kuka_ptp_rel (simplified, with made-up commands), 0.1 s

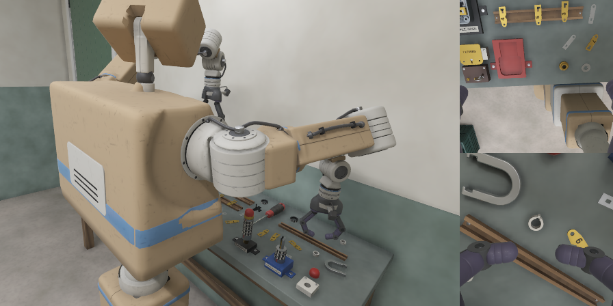R joints 101 23 -124 79 -62 16 22, 455 -266 64, -1 0 -100, -57 82 1, 31, tips 0 -24 130, 0 24 130. L joints 136 17 -115 88 -84 43 -117, 401 205 327, 0 0 -100, 0 -100 0, 126, tips 0 75 146, 0 -74 147. Torso joints 551. Base. Camera -294 -555 569, 69 65 -32, 70 -71 7

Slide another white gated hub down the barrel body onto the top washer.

R: PTP_REL {A1 -0.68, A2 -0.16, A3 -0.11, A4 -0.44, A5 0.43, A6 -0.32, A7 -0.13}
R: GRIP(31.1)
